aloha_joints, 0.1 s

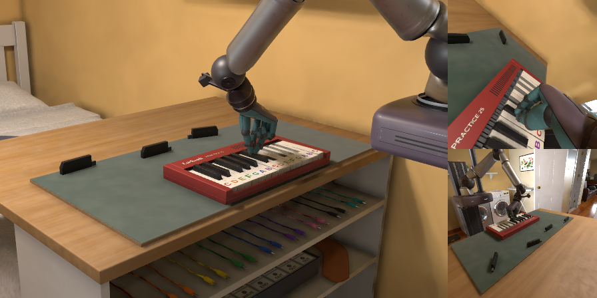R joints -55 55 -31 97 -8 53 128, 466 131 66, 1 -1 -100, -1 -100 1, 0, tips 15 41 125, 23 48 124, 6 49 124, -10 40 64, -21 39 58. Torso joints 728. Base. Camera -355 1107 496, 65 -69 -32, -72 -69 3
[-0.957, 0.967, -0.537, 1.688, -0.137, 0.928, 2.232, 0.00, 0.015, 0.041, 0.125, 0.023, 0.048, 0.124, 0.006, 0.049, 0.124, -0.010, 0.040, 0.064, -0.021, 0.039, 0.058, 0.728, 0.000, 0.000, 0.000]

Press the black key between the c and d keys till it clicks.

[-0.950, 0.998, -0.525, 1.681, -0.127, 0.907, 2.234, 0.00, 0.016, 0.047, 0.123, 0.023, 0.048, 0.125, 0.006, 0.048, 0.124, -0.010, 0.040, 0.061, -0.021, 0.039, 0.055, 0.727, 0.000, 0.000, 0.000]
